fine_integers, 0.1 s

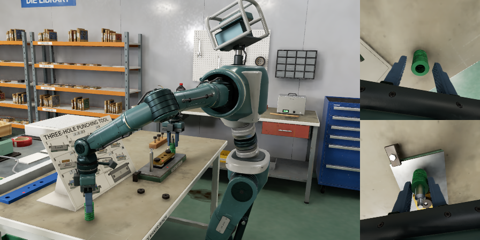R 374 -134 91, 0 4 -100, -100 0 0, 31. L 409 535 52, 0 0 -100, -59 81 0, 52. Base. Camera -210 1334 561, 34 -92 -21, -94 -35 2
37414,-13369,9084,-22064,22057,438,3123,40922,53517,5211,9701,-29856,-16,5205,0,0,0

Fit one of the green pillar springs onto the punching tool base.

37413,-13371,8184,-22052,22046,443,0,40909,53523,5229,9705,-29856,-10,5205,-2,-1,0
